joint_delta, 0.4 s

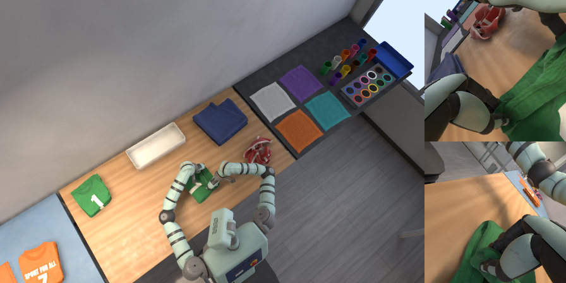R joints 71 62 -30 117 131 -88 -4, 476 -101 841, -1 13 -99, -8 99 13, 1, tips 12 25 104, 17 38 104, 3 40 106. L joints 106 23 -54 65 116 -88 1, 606 -104 844, 0 6 -100, -7 100 6, 1, tips 14 -31 105, 18 -44 106, 4 -44 104. Torso joints 79. Base. Camera 141 229 2662, 30 -26 -92, -55 -83 5

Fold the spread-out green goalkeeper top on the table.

R529505471501497475528499t506537481i497478486m503486491 L477505515517484534483499t505463479i497525486m501511494 B500500500
